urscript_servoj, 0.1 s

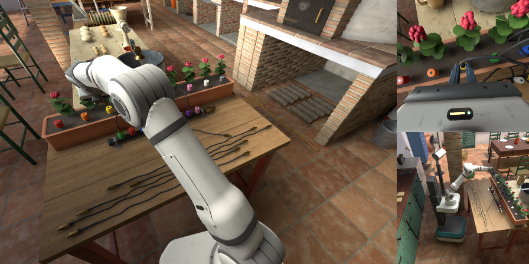R joints -34 42 67 -24 42 43, 734 381 987, 57 5 -82, 9 -100 0, 13. Torso joints 413. Base. Camera 3 132 1446, 68 -16 -71, -23 -97 0
servoj([-0.5945, 0.7350, 1.1658, -0.4253, 0.7357, 0.7518])
rq_move(224)
set_torso([0.413])
set_base([0.000, 0.000, 0.0000])

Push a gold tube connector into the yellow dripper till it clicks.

servoj([-0.5894, 0.7547, 1.1486, -0.4205, 0.7281, 0.7450])
rq_move(255)
set_base([0.000, 0.000, -0.0005])
